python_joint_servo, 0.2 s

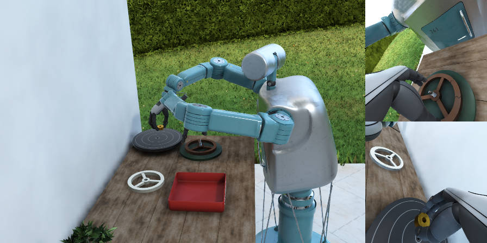R joints 124 24 -105 81 -85 50 -160, 647 -50 109, 0 0 -100, 77 63 0, 24, tips 15 27 124, 24 66 125, 7 66 125. L joints 121 19 -103 83 142 -75 -79, 474 15 93, 0 0 -100, 71 71 1, 96, tips 15 12 123, 24 -106 124, 7 -106 125. Torso joints 161. Base. Camera 208 1507 800, 19 -90 -38, -98 -18 -6
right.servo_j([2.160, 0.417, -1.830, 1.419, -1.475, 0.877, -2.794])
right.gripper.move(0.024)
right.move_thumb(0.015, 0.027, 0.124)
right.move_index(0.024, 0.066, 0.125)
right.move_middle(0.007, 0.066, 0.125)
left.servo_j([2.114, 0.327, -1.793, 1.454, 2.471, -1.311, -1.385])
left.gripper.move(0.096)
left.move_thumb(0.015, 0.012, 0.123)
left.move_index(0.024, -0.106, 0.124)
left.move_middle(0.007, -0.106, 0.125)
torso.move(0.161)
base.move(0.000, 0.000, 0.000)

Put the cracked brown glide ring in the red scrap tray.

right.servo_j([2.159, 0.416, -1.831, 1.418, -1.479, 0.875, -2.793])
right.gripper.move(0.009)
right.move_thumb(0.017, 0.046, 0.118)
right.move_index(0.022, 0.056, 0.122)
right.move_middle(0.007, 0.059, 0.122)
left.servo_j([2.108, 0.313, -1.786, 1.458, 2.466, -1.295, -1.371])
left.move_thumb(0.016, 0.012, 0.123)
left.move_index(0.024, -0.105, 0.125)
left.move_middle(0.007, -0.107, 0.125)
